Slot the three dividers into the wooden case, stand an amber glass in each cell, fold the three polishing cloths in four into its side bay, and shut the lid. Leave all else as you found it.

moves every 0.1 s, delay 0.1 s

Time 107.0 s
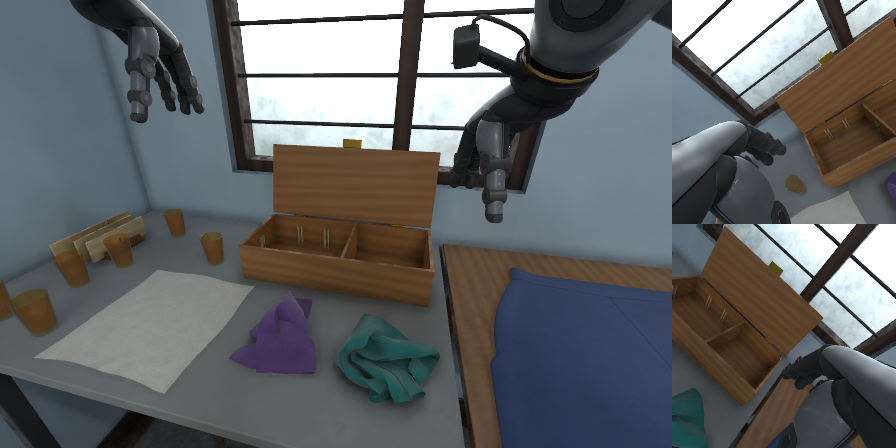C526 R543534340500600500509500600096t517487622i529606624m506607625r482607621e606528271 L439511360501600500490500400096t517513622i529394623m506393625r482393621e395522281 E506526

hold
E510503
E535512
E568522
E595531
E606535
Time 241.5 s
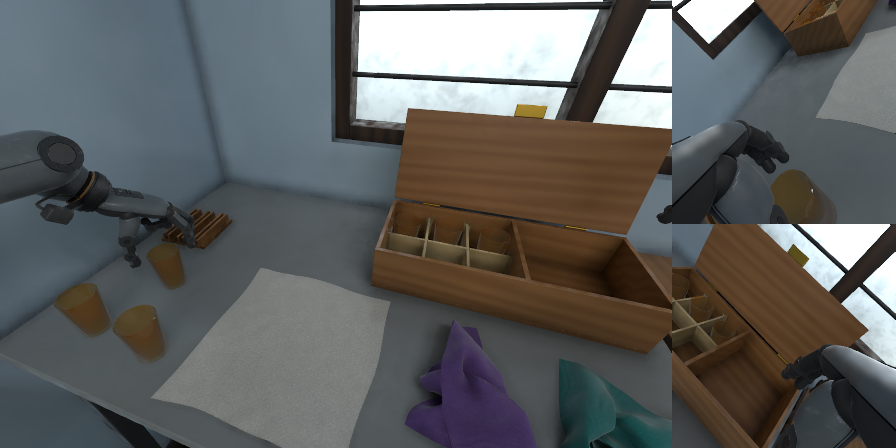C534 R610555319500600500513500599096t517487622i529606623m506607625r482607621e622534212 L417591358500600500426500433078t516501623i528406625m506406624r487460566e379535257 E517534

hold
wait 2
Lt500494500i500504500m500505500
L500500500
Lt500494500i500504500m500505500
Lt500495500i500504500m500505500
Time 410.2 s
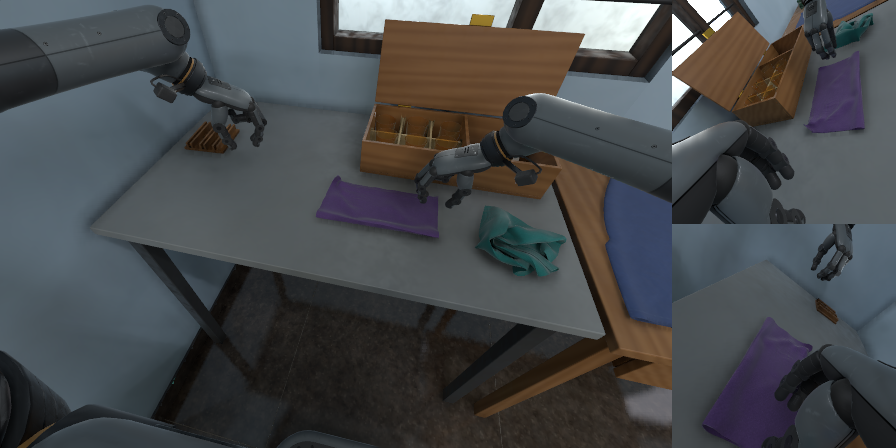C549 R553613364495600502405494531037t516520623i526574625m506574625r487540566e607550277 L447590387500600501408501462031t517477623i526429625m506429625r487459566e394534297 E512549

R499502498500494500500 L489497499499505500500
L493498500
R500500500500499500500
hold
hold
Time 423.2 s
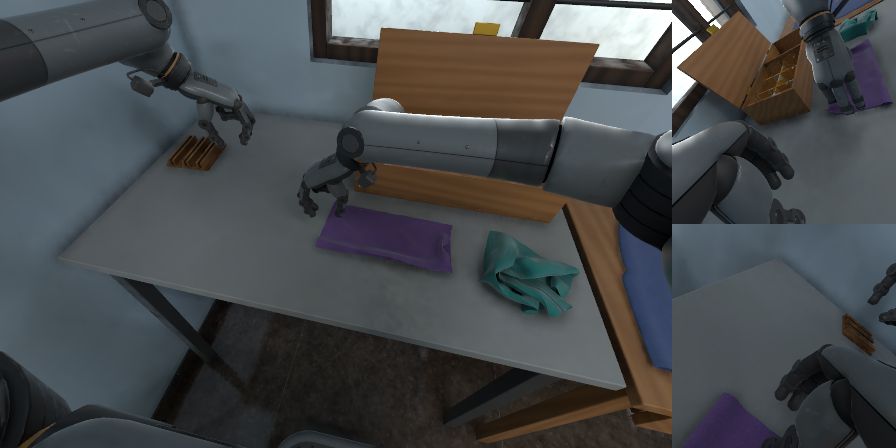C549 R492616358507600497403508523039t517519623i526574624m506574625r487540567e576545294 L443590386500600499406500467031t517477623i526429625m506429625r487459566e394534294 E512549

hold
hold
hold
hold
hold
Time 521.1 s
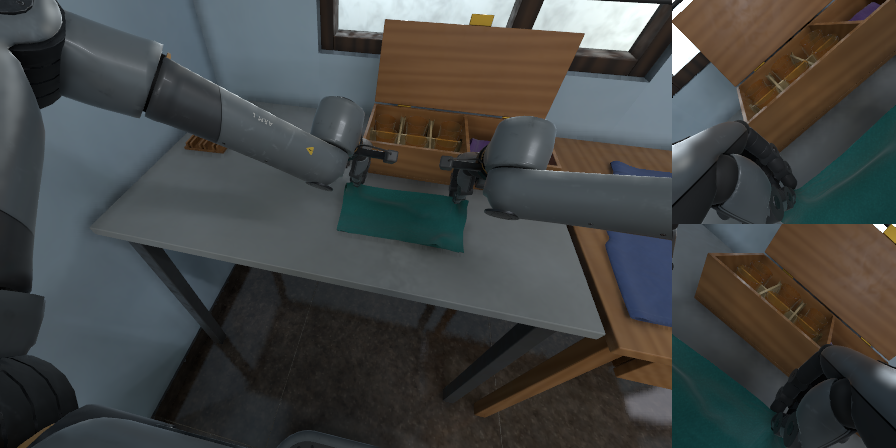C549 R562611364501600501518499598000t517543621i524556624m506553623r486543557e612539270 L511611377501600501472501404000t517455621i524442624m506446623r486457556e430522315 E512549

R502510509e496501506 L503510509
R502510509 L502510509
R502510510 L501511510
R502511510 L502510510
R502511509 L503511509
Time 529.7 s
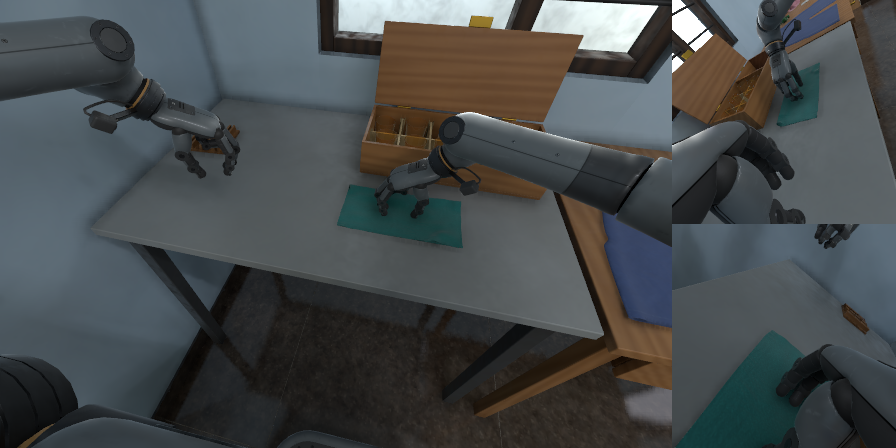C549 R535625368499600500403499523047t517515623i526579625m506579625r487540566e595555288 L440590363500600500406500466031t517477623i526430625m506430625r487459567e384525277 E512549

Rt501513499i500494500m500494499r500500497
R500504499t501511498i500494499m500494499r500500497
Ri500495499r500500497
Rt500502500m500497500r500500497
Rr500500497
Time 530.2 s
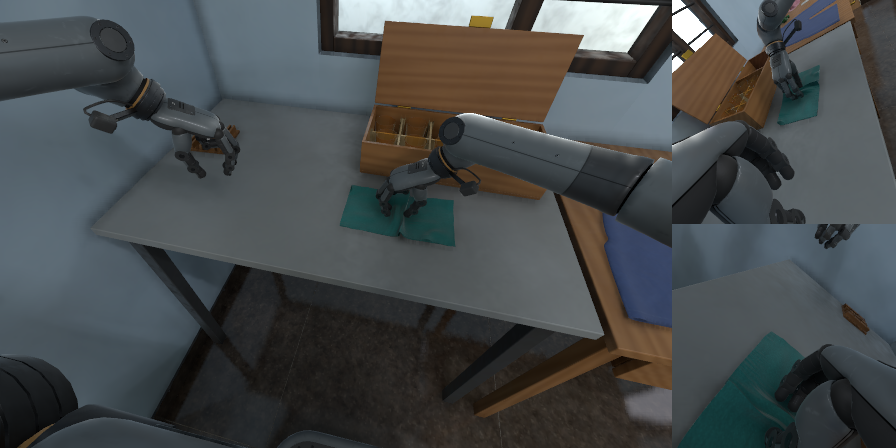C549 R535626368499600500403499523027t518528622i526572624m506571623r487540561e595556288 L440590363500600500406500466031t517477623i526430625m506430625r487459567e384525277 E512549

hold
Rt500501500i500497500m500498500r500501498
Rt500504500i500496500m500496500
R501504500t500507499i500495500m500495500r500501499
Rt501513497i499492499m500493498r500501499
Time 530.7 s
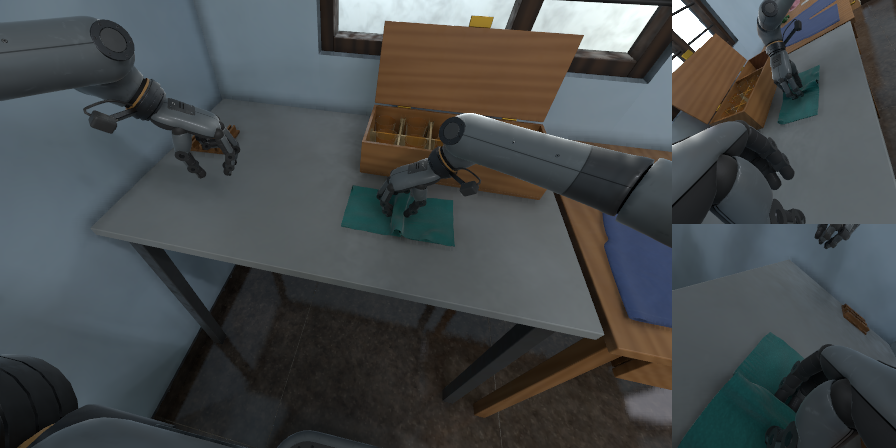C549 R535626368499600500403499523020t518531622i525568624m506567623r487541558e595556288 L440590363500600500406500466031t517477623i526430625m506430625r487459567e384525277 E512549

Rt501510498r500501499
Rm500496499r500501499
Rt500501500
Rt500501500i500497500m500498501
hold
Rt500504499i500496500m500497500
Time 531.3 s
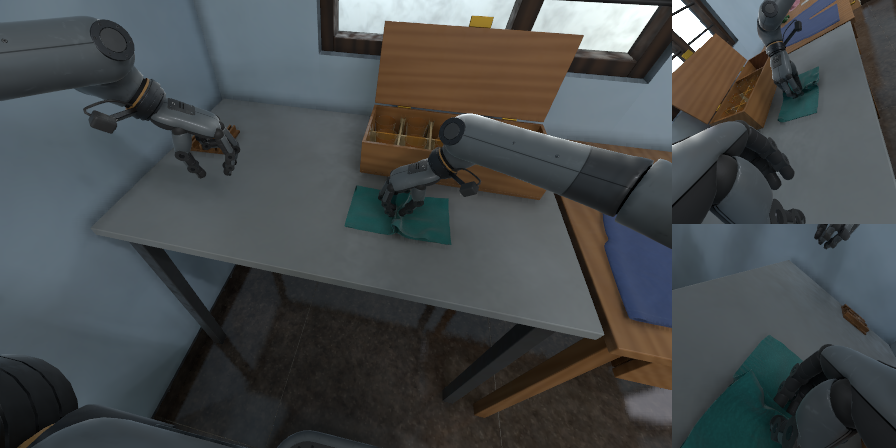C549 R535626368498600500403498523005t518540620i525562623m506561622r486543557e595556288 L440590363500600500406500466031t517477623i526430625m506430625r487459567e384525277 E512549

Rt500507498i500494499m500495499
Rt500510497i499493498m500494498
Rt501512496i499492498m500493498
Rt502514494i499491497m500493497
Rt502515494i499490497m500492497
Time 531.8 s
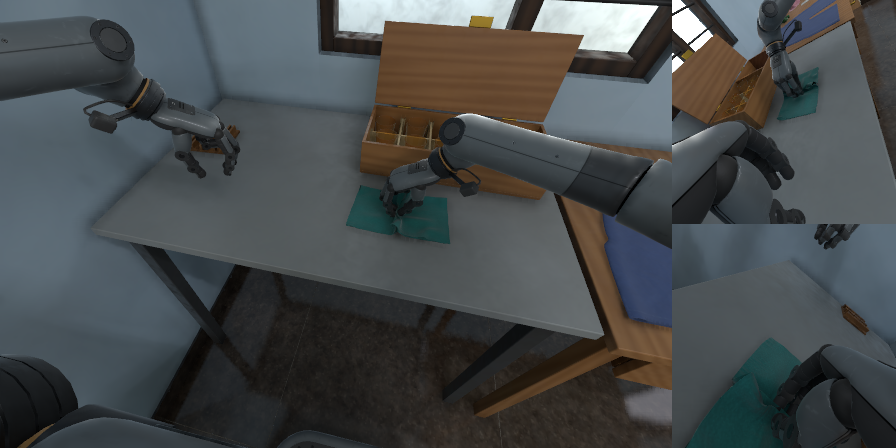C549 R535626368498600500403498523000t518543620i525560623m506557622r486543557e596556288 L440590363500600500406500466031t517477623i526430625m506430625r487459567e384525277 E512549

Ri499489497m500492497
Rt502516493
Rt502517492i499488496m500491496
Ri499488496m500491496
hold
Rm500491496
Rt502518492i499488496
hold
Rm500491496
Ri499487496m500490496
Rt502519492
Ri499487495
R502502500t502520491i499487495m500490495
R502500500
R501497500
R501493500
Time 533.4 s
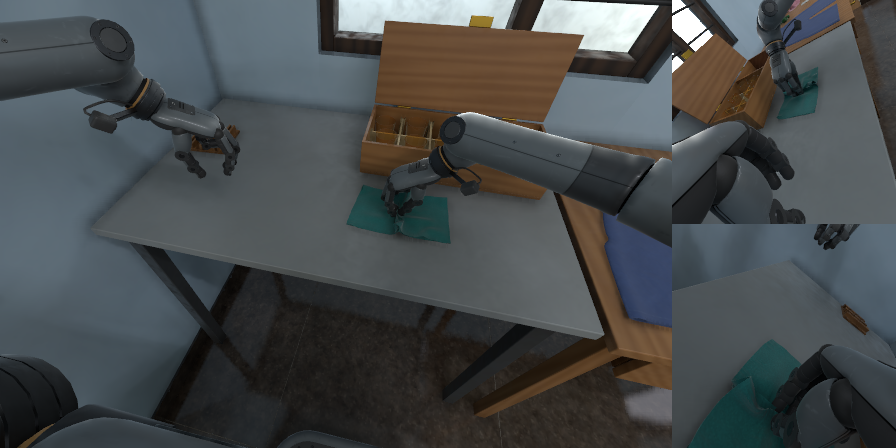C549 R535625368499600500403499523000t518542621i525558624m506556623r486543557e596555287 L440590362500600500406500466031t517477623i526430625m506430625r487459567e384525277 E512549

R500491500
R500491499
R500491499
R500491500
R500492501
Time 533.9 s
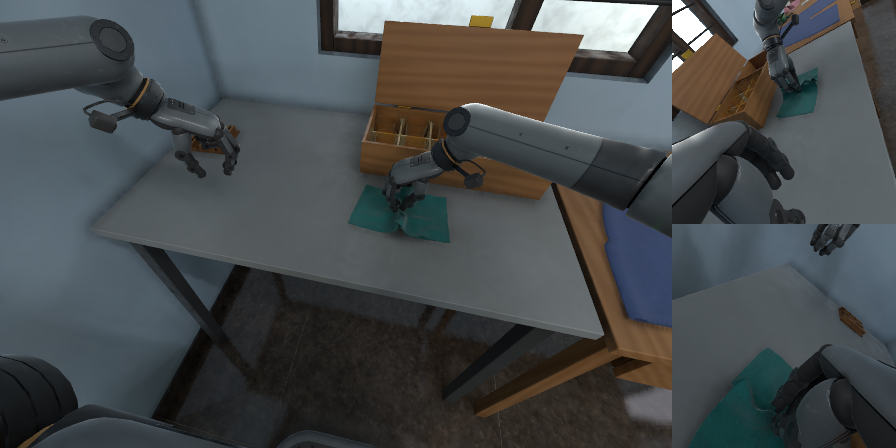C549 R535620368499600500403499523000t517542621i525558624m506556623r486543557e596553287 L440590362500600500406500466031t517477623i526430625m506430625r487459567e384525277 E512549

R500493500
R500495500
R500496500
hold
hold
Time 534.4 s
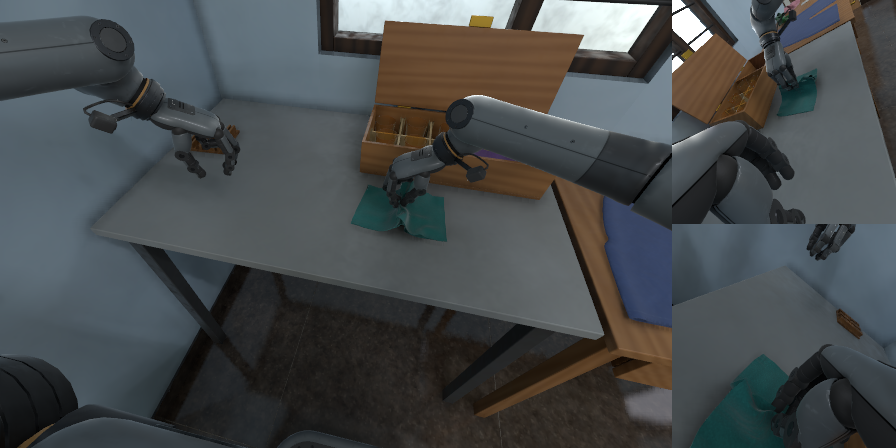C549 R535618368499600500403499523000t517542621i525558624m506556623r486543557e597552287 L440590362500600500406500466031t517477623i526430625m506430625r487459567e384525277 E512549

hold
R500496500e500495501
R500492500
R500487500
R500485499
R500484499
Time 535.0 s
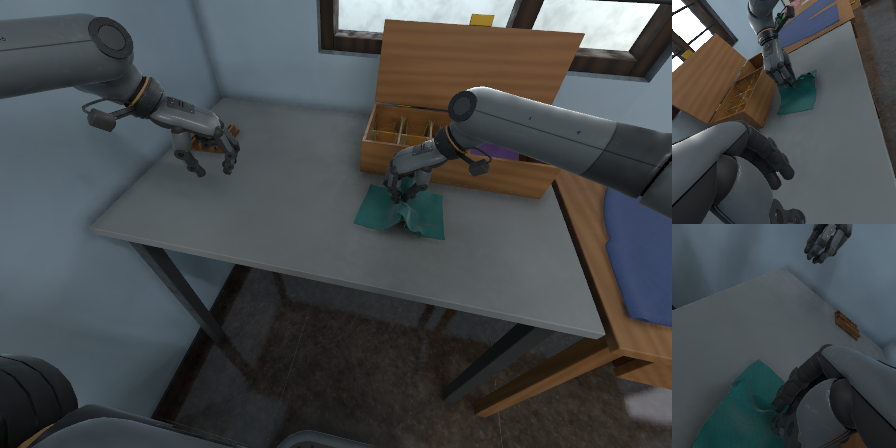C549 R535613368499600500403499523000t517542621i525558624m506556623r486543557e597549286 L440590362500600500406500466031t517477623i526430625m506430625r487459567e384525277 E512549

R500483500
R500483500
R500484500
R500484500
R500484500e499489500
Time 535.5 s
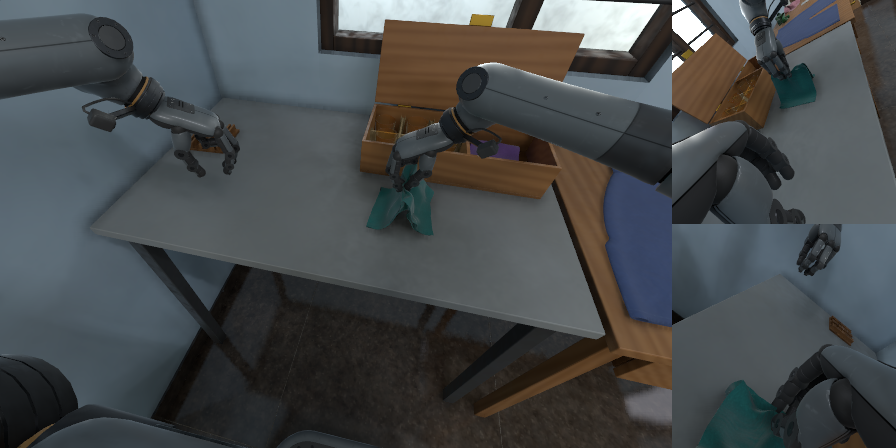C549 R535604368499600500403499523000t517542621i525558624m506556623r486543557e598545286 L440590362500600500406500466031t517477623i526430625m506430625r487459567e384525277 E512549

R500483500t503520491
R501483500
R501484500m500489495
R500484500i499486495
R500484500 L500500500
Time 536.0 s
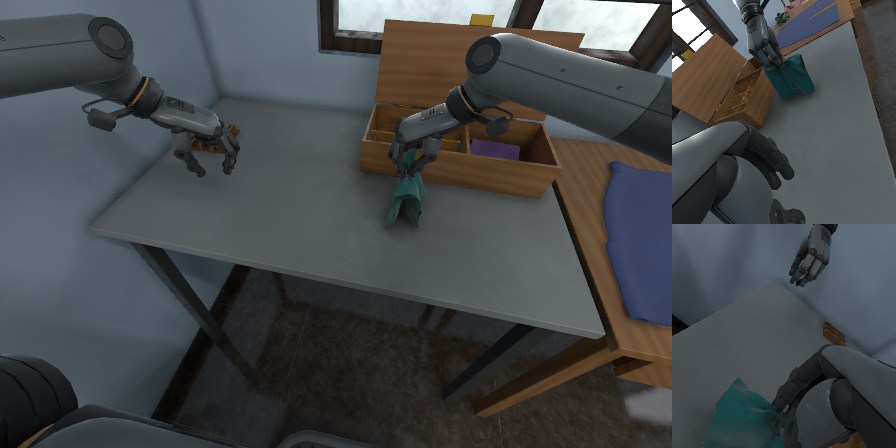C549 R535595368499600500403499523000t517542621i525558624m506556624r486543557e598541285 L440589362500600500406500466031t517477623i526430625m506430625r487459567e384525277 E512549

R500483500t503521491
R500484500
R500484500
R500485500i499485494m500488494
R500487500
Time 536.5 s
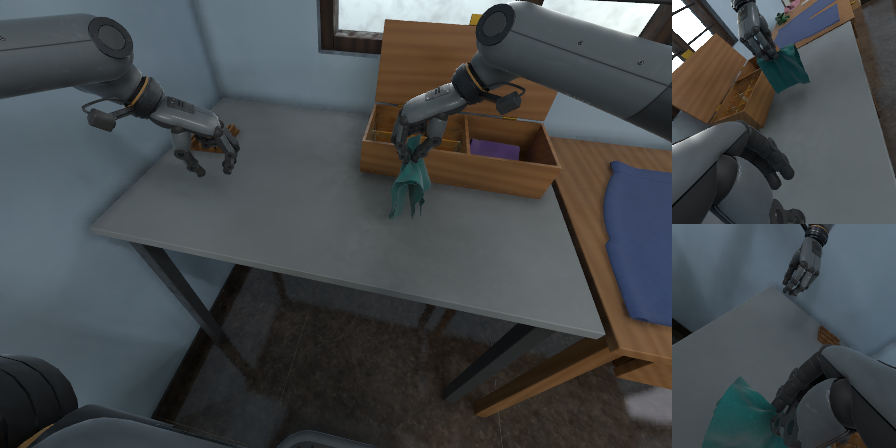C549 R535586368499600500403499523000t517542622i525558625m506556624r486543557e597538285 L440590362500600500406500466031t517477623i526430625m506430625r487459567e384525277 E512549

R500491500
R500494499t503522490
R500497499
R500499500
hold
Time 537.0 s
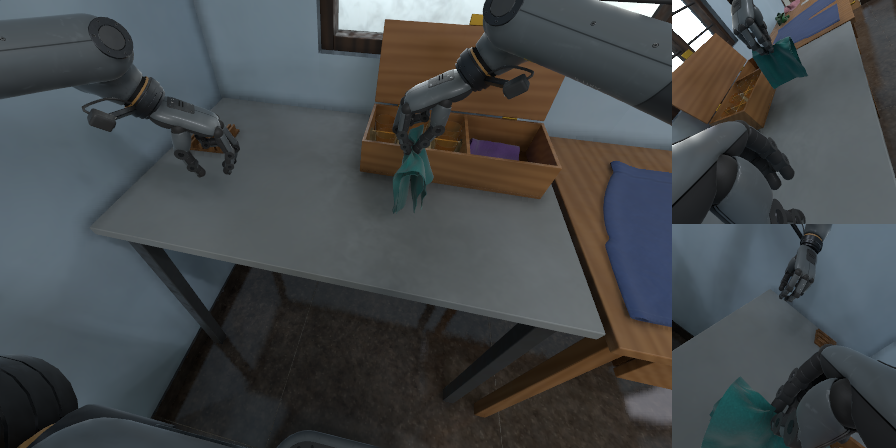C549 R535582368499600500403499523000t517542622i525558625m506556624r486543557e597537285 L440590362500600500406500466031t517477623i526430625m506430625r487459567e384525277 E512549

hold
hold
hold
hold
hold
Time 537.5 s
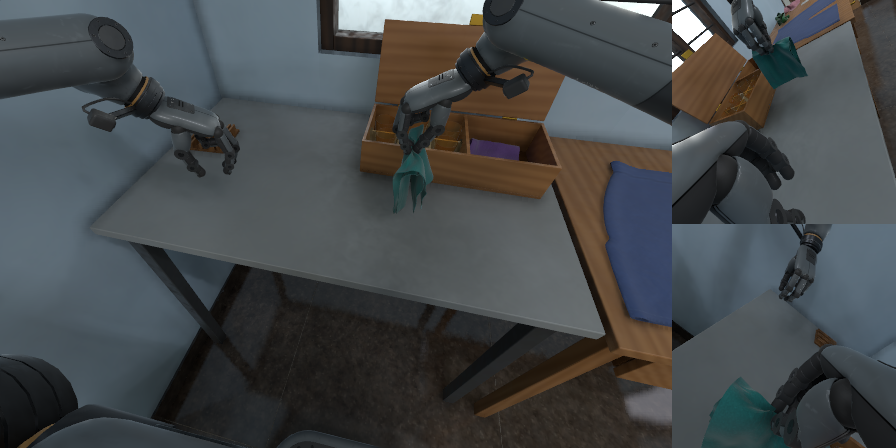C549 R535582368499600500403499523000t517542622i525558625m506556624r486543557e597537285 L440590362500600500406500466031t517477623i526430625m506430625r487459567e384525277 E512549

hold
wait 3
R504499499500502500500e502493497
R508499499500506500500e507494493
R510498498500509500500e510495491
R511499498500511500500
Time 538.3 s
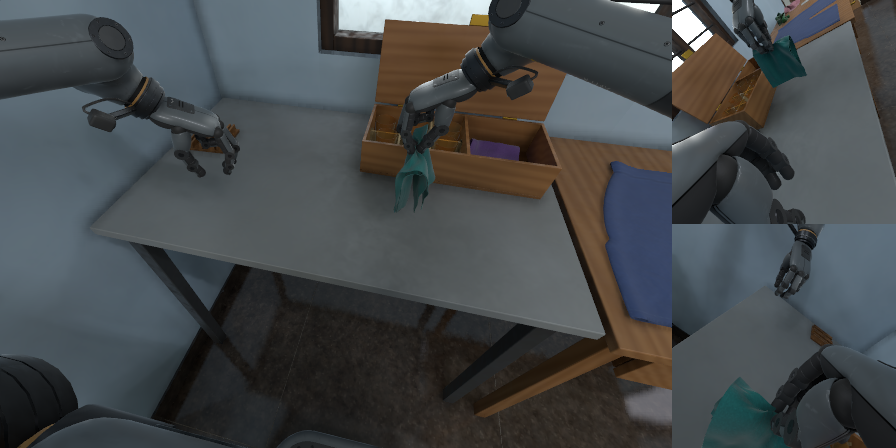C549 R538582367499600500405499531000t517542622i525558625m506556624r486543557e600535283 L440590363500600500406500466031t517477623i526430625m506430625r487459567e384525277 E512549

R513498498500512500500
R513498498500512500500
R513499498500512500500
R513499498500512500500
R513498497500512500500
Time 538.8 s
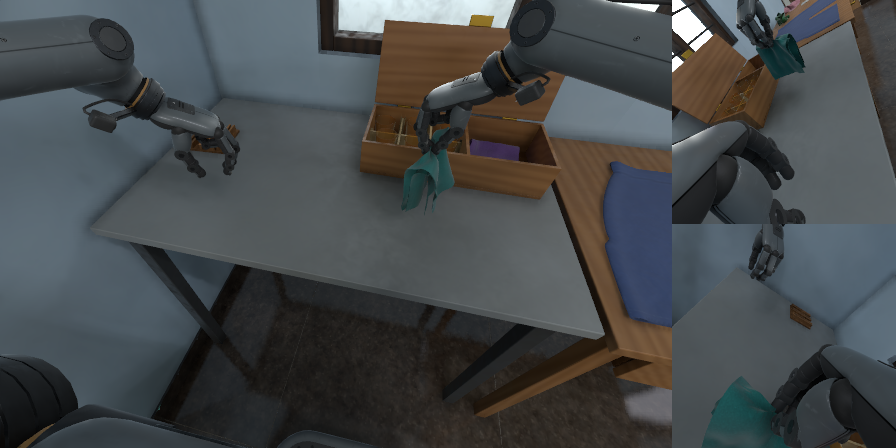C549 R545581367499600500415499552000t517543622i525558625m506556624r486543557e606532276 L440590362500600500406500466031t517477623i526430625m506430625r487459567e384525277 E512549

R513498498500512499500
R513498498500512500500
R513499498500512500500
R513499498500512500500
R513499498500512500500
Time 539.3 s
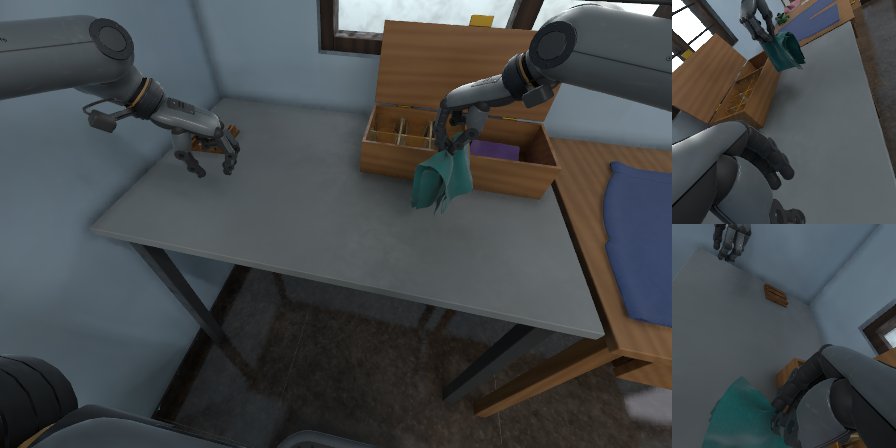C549 R552581366499600500429499571000t517543622i525558625m506556624r486543557e610529269 L440590362500600500406500466031t517477623i526430625m506430625r487459567e384525277 E512549

R513499498500512500500e504492489
R513498498500512500500
R513498498500512499500
R514499498500512499500
R515499498500512500500
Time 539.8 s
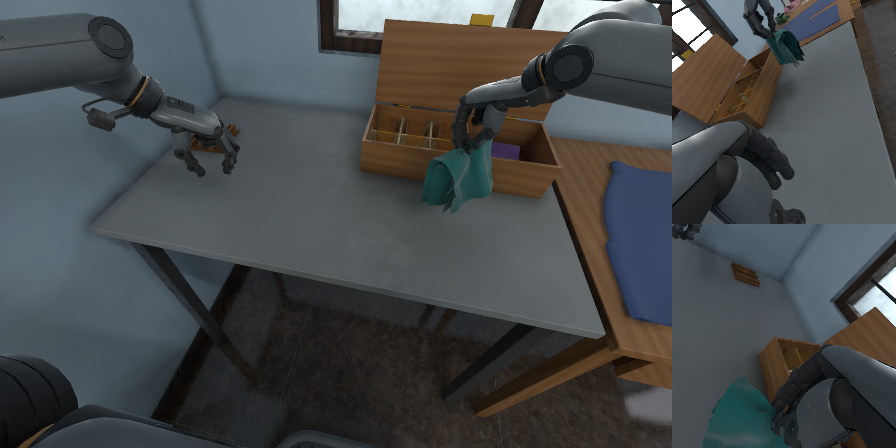C549 R560580365500600501448499585000t517543622i524558625m506556624r486543557e612526263 L440589362500600500406500466031t517477623i526430625m506430625r487459567e384525277 E512549

R515499499500512500500
R515500499500512500500
R516500499500512500500
R516500499500512500500
R517500500500512500500
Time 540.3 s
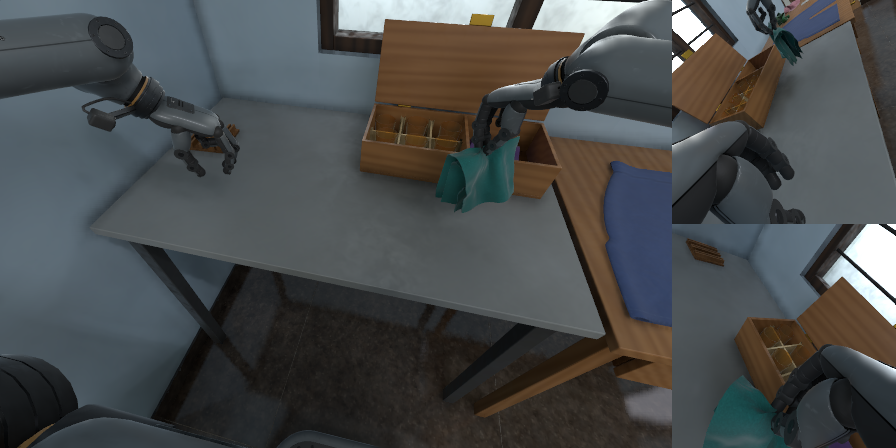C549 R569579364499600501469499595000t517543622i524558625m506556624r486543557e615525259 L440589362500600500406500466031t517477623i526430625m506430625r487459567e384525277 E512549

R517500500500512500500
R516500499500512500500
R516500499500512499500e501496495
R516500499500512499500
R516500499500512500500
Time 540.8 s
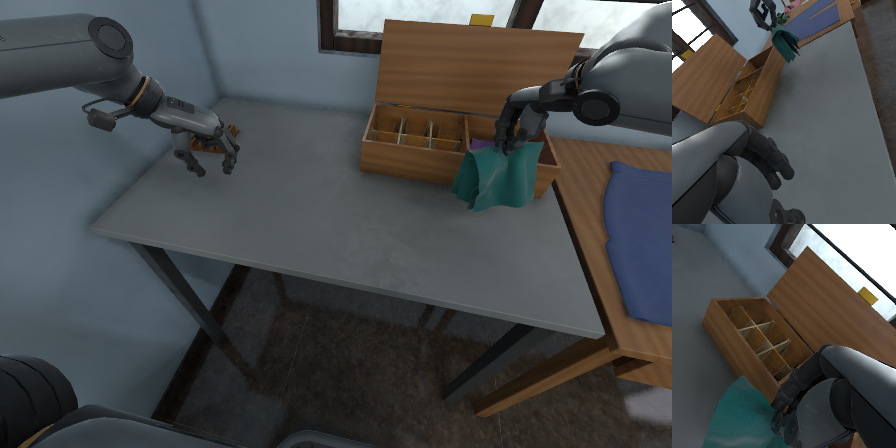C549 R578580364500600501492499600000t517543622i524558625m506556624r486543557e616524256 L440590363500600500406500466031t517477623i526430625m506430625r487459567e384525277 E512549

R516500499500511500500
R514500500500510500500
R512500500499509500500
R510500500500507500500
R507500499500505499500
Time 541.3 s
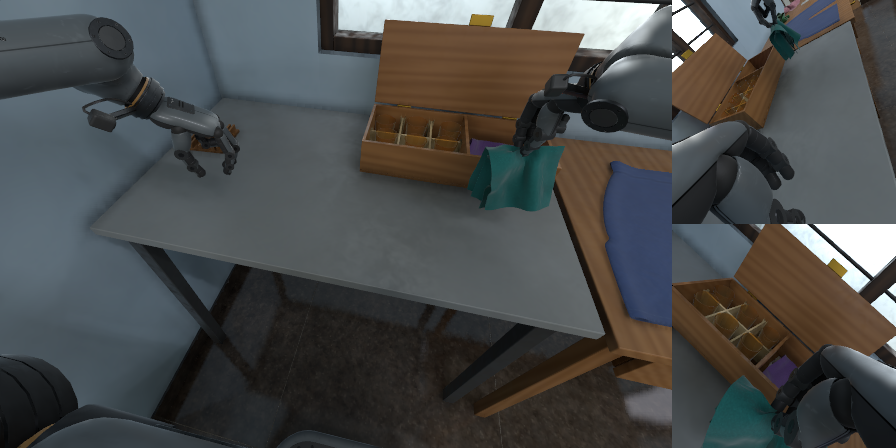C549 R585580364500600501510499599000t517543622i524558625m506556624r486543557e617525254 L440590362500600500406500466031t517477623i526430625m506430625r487459567e384525277 E512549

R504500499
R501499500500501500500
hold
hold
hold
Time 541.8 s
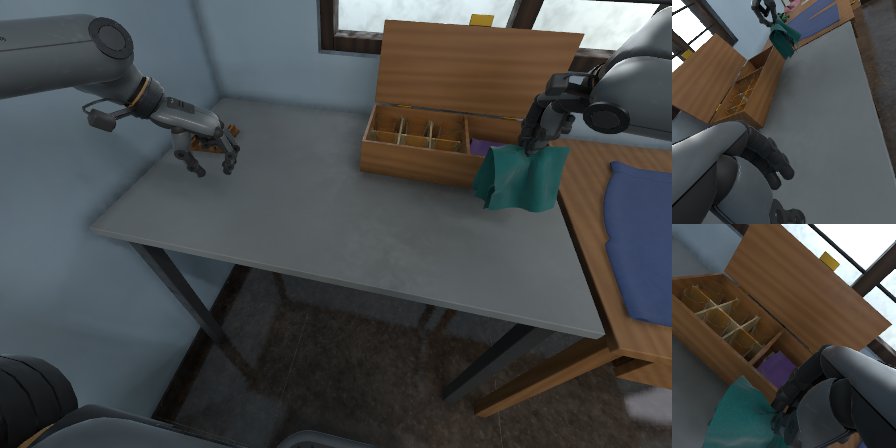C549 R586580364500600501513499599000t517543622i524558625m506556624r486543557e617525254 L440590362500600500406500466031t517477623i526430625m506430625r487459567e384525277 E512549

hold
hold
hold
hold
R500500498 B501500500
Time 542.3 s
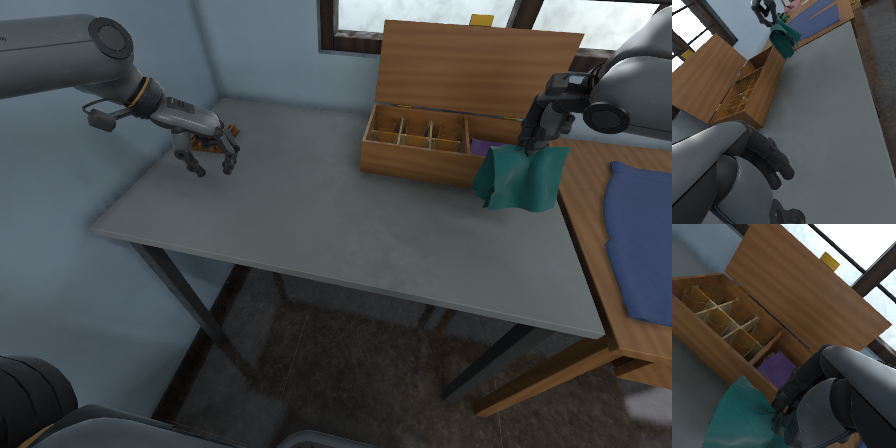C549 R586580364500600501513499599000t517543622i524558625m506556624r486543557e617525254 L440590362500600500406500466031t517477623i526430625m506430625r487459567e384525277 E512549

R499500497 B503500500
R499500496 B504500500
R499500495 B506500500
R499500493 B507500500
R499500492 B509500500
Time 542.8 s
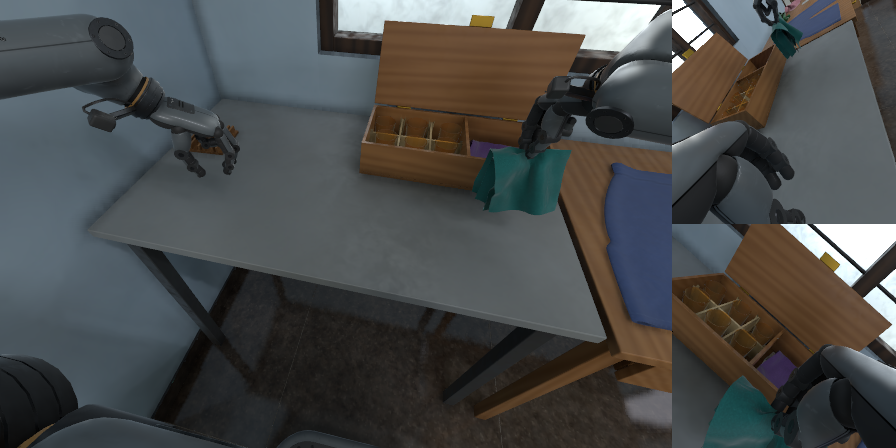C549 R586580361500600501513499599000t517543622i524558625m506556624r486543557e618525252 L440590363500600500406500466031t517477623i526430625m506430625r487459567e384525277 E512549

R498500490 B510500500
R498500489 B511500500
R498500488 B512500500
R498500487 B513500500
R497500487 B514500500
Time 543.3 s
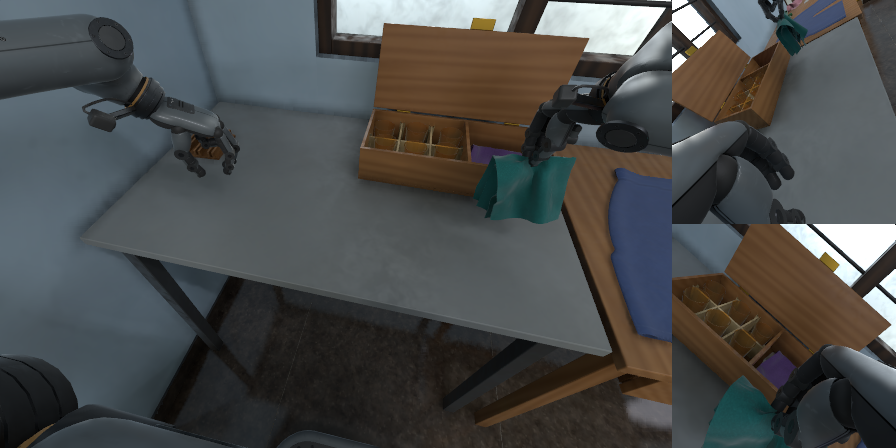C549 R584580355500600501513499599000t517543622i524558625m506556624r486543557e619525247 L440590363500600500406500466031t517477623i526430625m506430625r487459567e384525277 E512549

R497500486 B515500500
R497500486 B515500500
R497500485 B515500500
R496500484 B516500500
R496500484 B517500500
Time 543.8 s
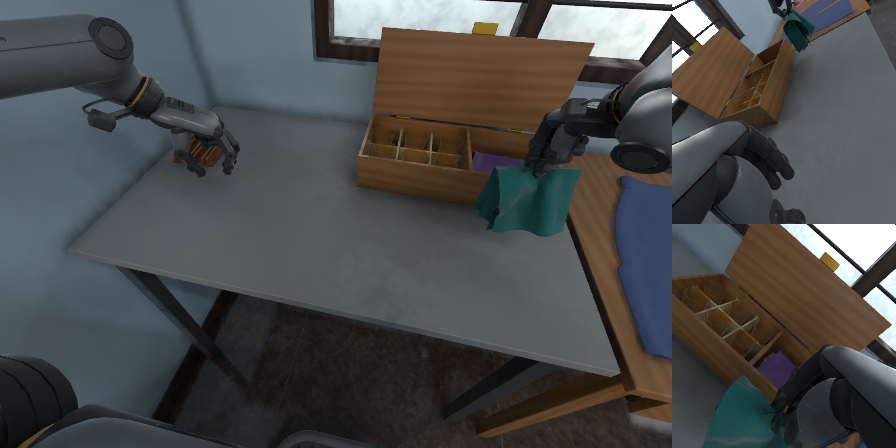C549 R583580346500600501513499599000t517543622i524558625m506556624r486543557e621525240 L440590363500600500406500466031t517477623i526430625m506430625r487459567e384525277 E512549

R497500485 B516500500
R497500485 B516500500
R497499484 B516500500
R497499484 B516500500
R497500486 B515500500
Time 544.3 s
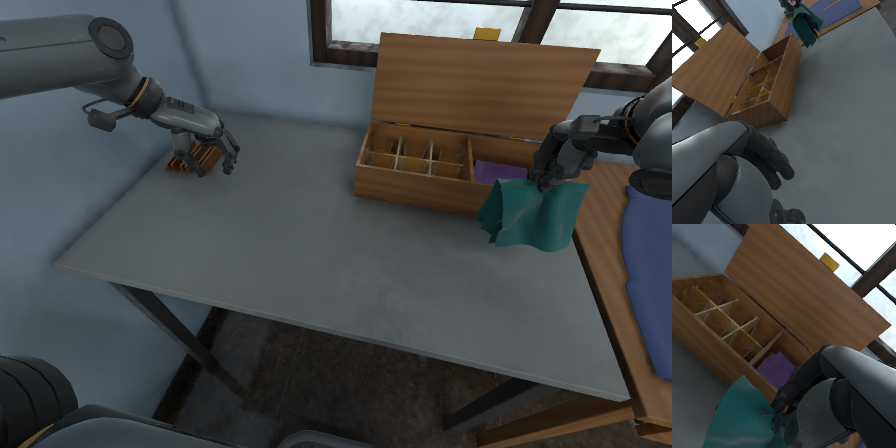C549 R581579338500600501513499599000t517543622i524558625m506556624r486543557e622526233 L440590363500600500406500466031t517477623i526430625m506430625r487459567e384525277 E512549

R497501487 B514500500
R497500487 B513500500
R498499487 B512500500
R498500488 B511500500
R498500490 B510500500
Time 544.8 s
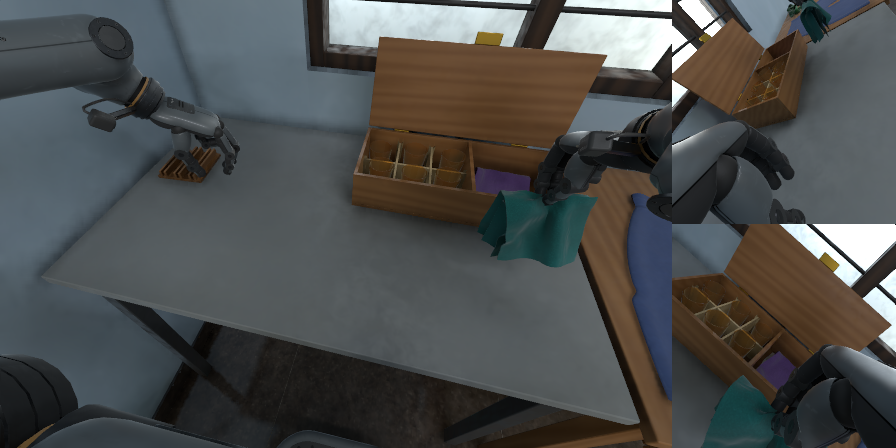C549 R579580331500600501513499599000t517543622i524558625m506556624r486543557e622526227 L440590362500600500406500466031t517477623i526430625m506430625r487459567e384525277 E512549

R498500492 B509500500
R498500493 B508500500
R499499494 B506500500
R499499495 B505500500
R499499496 B503500500
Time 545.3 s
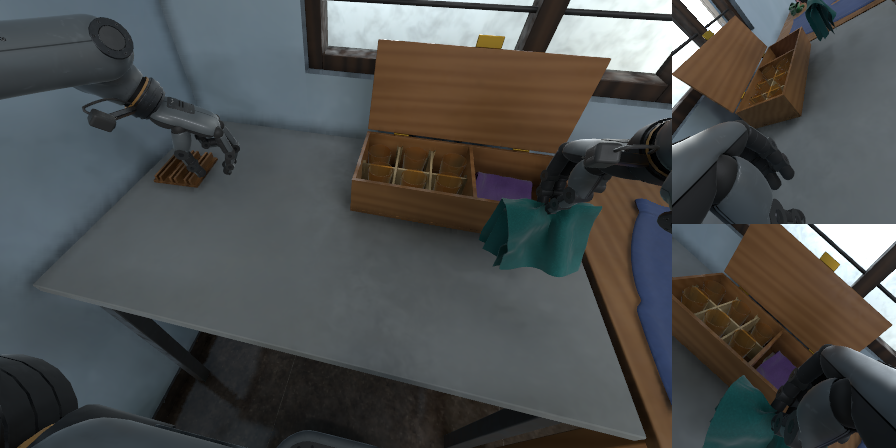C549 R579580327500600501513499599000t517543622i524558625m506556624r486543557e622527223 L440590362500600500406500466031t517477623i526430625m506430625r487459567e384525277 E512549

hold
hold
hold
hold
hold
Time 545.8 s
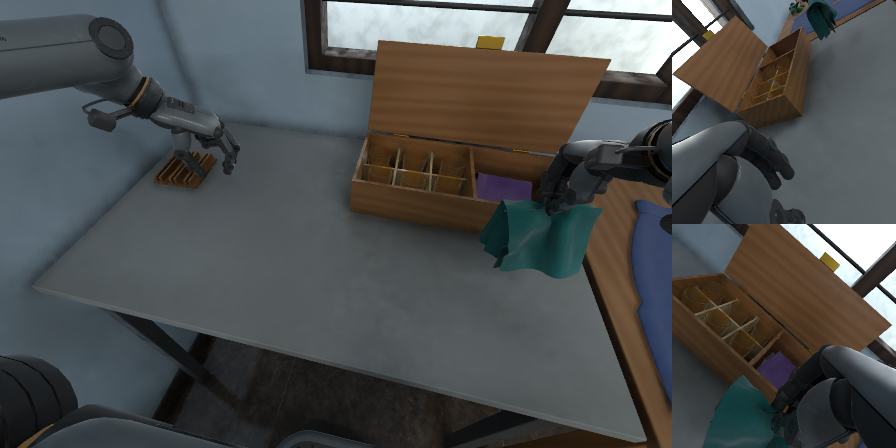C549 R579580327500600501513499599000t517543622i524558625m506556624r486543557e622527223 L440590363500600500406500466031t517477623i526430625m506430625r487459567e384525277 E512549

hold
hold
hold
hold
hold
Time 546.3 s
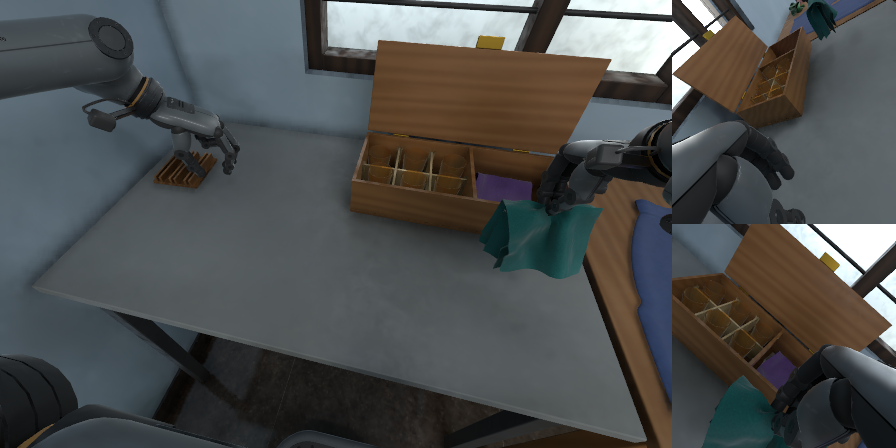C549 R579580327500600501513499599000t517543622i524558625m506556624r486543557e622527223 L440590362500600500406500466031t517477623i526430625m506430625r487459567e384525277 E512549

hold
hold
hold
hold
hold
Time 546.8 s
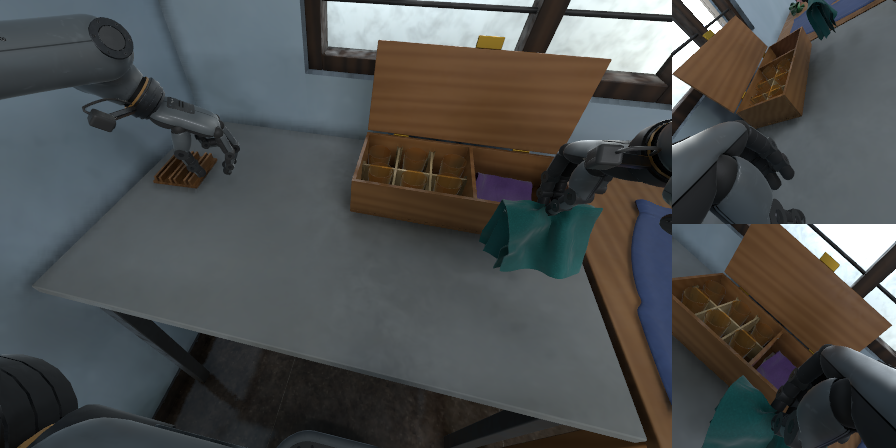C549 R579580327500600501513499599000t517543622i524558625m506556624r486543557e622527223 L440590362500600500406500466031t517477623i526430625m506430625r487459567e384525277 E512549

hold
hold
hold
hold
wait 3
R502500503
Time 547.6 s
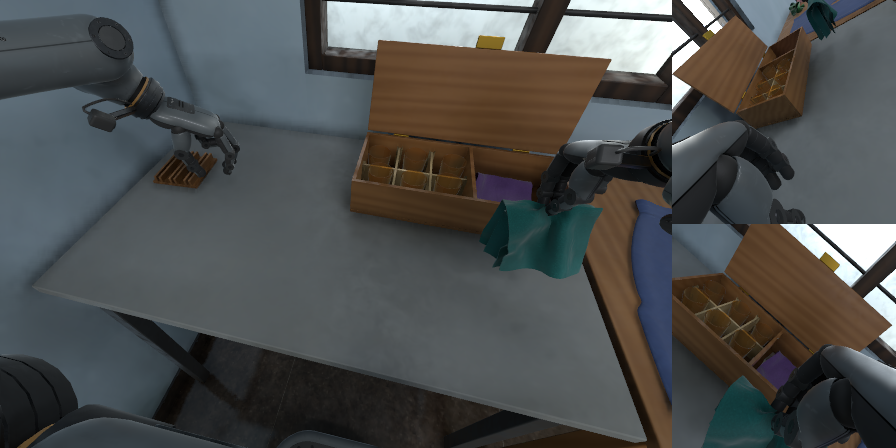C549 R579580327500600501513499599000t517543622i524558625m506556624r486543557e622527223 L440590362500600500406500466031t517477623i526430625m506430625r487459567e384525277 E512549

R505500506501501500500
R506501508502502500500
R506501509502502500500
R507500510502502499500
R508501511502502499500
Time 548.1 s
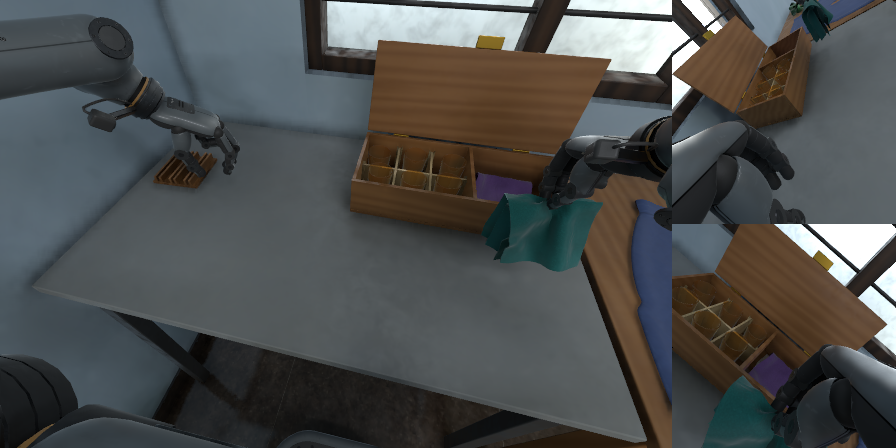C549 R582580332501600504516496599000t517543622i524558625m506556624r486543557e622527225 L440590362500600500406500466031t517477623i526430625m506430625r487459567e384525277 E512549

R508501511502502500500
R508501511503503500500
R508500511503503499500
R508501511502502499500
R507501511502502500500
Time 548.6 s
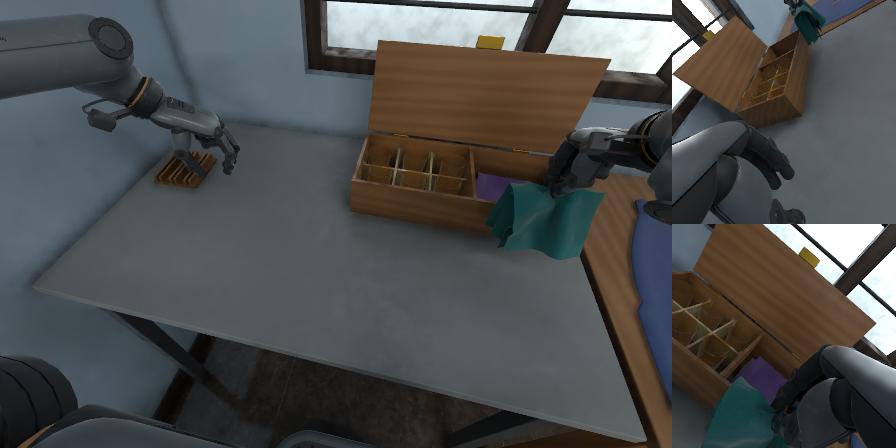C549 R586580338502600508520492598000t517543622i524558625m506556624r486543557e622527229 L440590363500600500406500466031t517477623i526430625m506430625r487459567e384525277 E512549

R507502511502502500500
R506502511502501500500
R505503512501501500500
R504503512501501499500
R503504513
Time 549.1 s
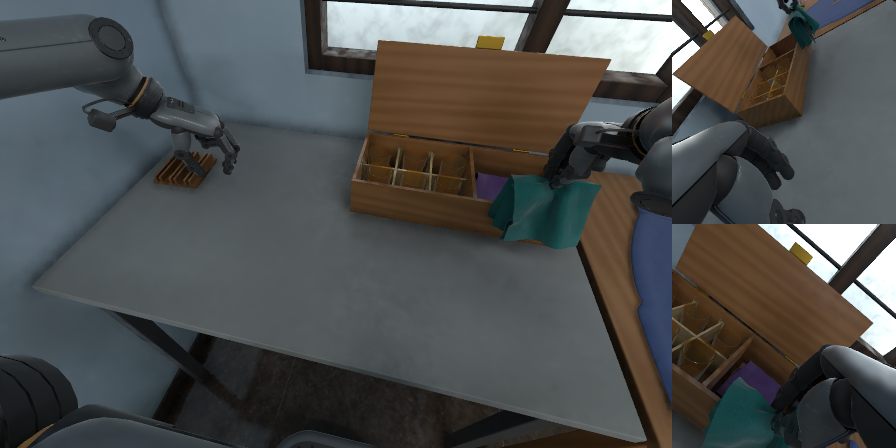C549 R589582345503599510523490597000t517543622i524558625m506556624r486543557e622528234 L440590362500600500406500466031t517477623i526430625m506430625r487459567e384525277 E512549

R503504513501500500500
R503504512
R503504512
R503505512
R503505512501500500500
